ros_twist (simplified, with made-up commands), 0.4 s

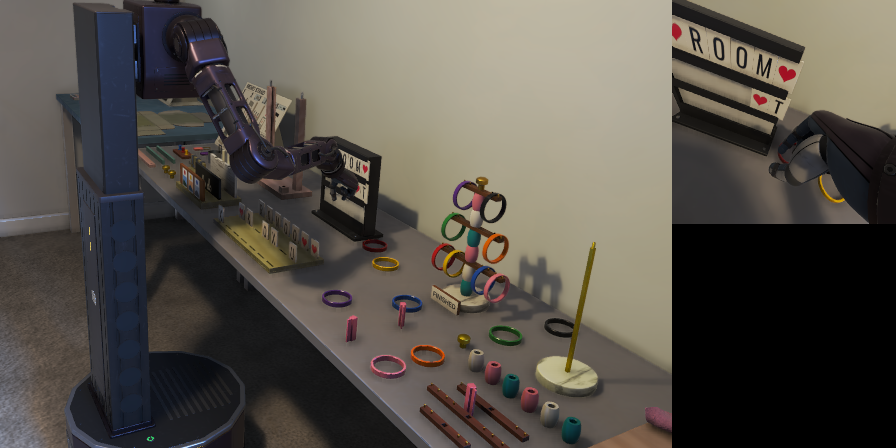R 475 -180 137, 3 37 -93, 99 -13 -2, 7, tips 12 25 104, 13 53 105, 6 37 62, -8 35 55, -18 33 50. Base. Camera -499 -1739 738, 49 80 -35, 86 -51 6

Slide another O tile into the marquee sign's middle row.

twist: {linear: {x: -0.206, y: 0.105, z: -0.039}, angular: {x: -0.05, y: -0.03, z: 0.05}}
gripper: {position: 0.007}
thumb: {thumb_x: 0.000, thumb_y: 0.000, thumb_z: 0.000}
index: {index_x: 0.000, index_y: 0.000, index_z: 0.000}
middle: {middle_x: 0.000, middle_y: 0.000, middle_z: 0.000}
ring: {ring_x: 0.000, ring_y: 0.000, ring_z: 0.000}
little: {little_x: 0.000, little_y: 0.000, little_z: 0.000}
cmd_vel: {linear: {x: 0.000, y: 0.000}, angular: {z: 0.000}}
